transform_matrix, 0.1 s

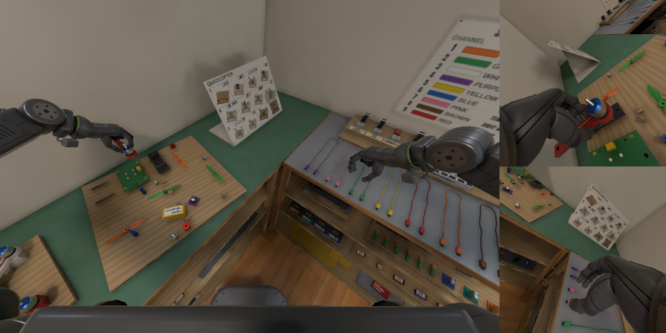R 431 -323 172, 0 0 -100, 87 50 0, 27, tips 13 19 105, 20 59 105, 5 59 105, -8 34 55, -18 32 50. L 554 436 157, 3 -2 -100, -77 63 -3, 14, tips 13 -27 103, 19 -54 104, 5 -53 104, -8 -35 47, -18 -35 43. Base. Head 0 50. Camera 132 -1 563, 64 0 -77, 0 -100 0
right matrix: -0.496 0.868 0.002 0.431 0.868 0.496 0.004 -0.323 0.003 0.003 -1.000 0.172; gripper: 0.027; thumb: 0.013 0.019 0.105; index: 0.020 0.059 0.105; middle: 0.005 0.059 0.105; ring: -0.008 0.034 0.055; little: -0.018 0.032 0.050
left matrix: -0.632 -0.774 0.026 0.554 -0.775 0.632 -0.021 0.436 0.000 -0.033 -0.999 0.157; gripper: 0.014; thumb: 0.013 -0.027 0.103; index: 0.019 -0.054 0.104; middle: 0.005 -0.053 0.104; ring: -0.008 -0.035 0.047; little: -0.018 -0.035 0.043
base: 0.000 0.000 0.000
head: 0.002 0.871

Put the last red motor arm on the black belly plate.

right matrix: -0.496 0.868 0.002 0.431 0.868 0.496 0.003 -0.323 0.002 0.003 -1.000 0.173; middle: 0.005 0.059 0.106
left matrix: -0.632 -0.774 0.026 0.554 -0.775 0.632 -0.022 0.436 0.000 -0.034 -0.999 0.157; gripper: 0.000; thumb: 0.014 -0.037 0.100; index: 0.019 -0.049 0.103; middle: 0.005 -0.049 0.103; ring: -0.009 -0.035 0.048
base: -0.038 0.041 0.086
